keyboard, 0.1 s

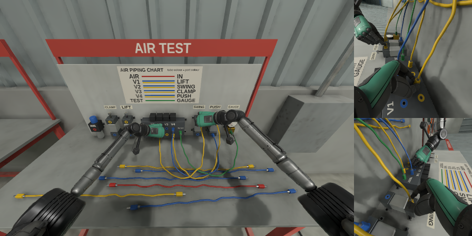R 133 390 544, 0 64 76, -100 1 -1, 1, tips 16 36 124, 16 59 125, 7 45 63, -10 42 56, -22 41 51. L -103 482 557, 1 70 71, -100 1 0, 1, tips 20 -35 124, 16 -57 125, 7 -45 63, -10 -43 56, -22 -42 51. Base. Head 0 30. Camera 1395, 0 54 84, 100 0 0

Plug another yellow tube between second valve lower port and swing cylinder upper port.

R> d1 f1 w2 x1 ring -1 1 -1 L> x1
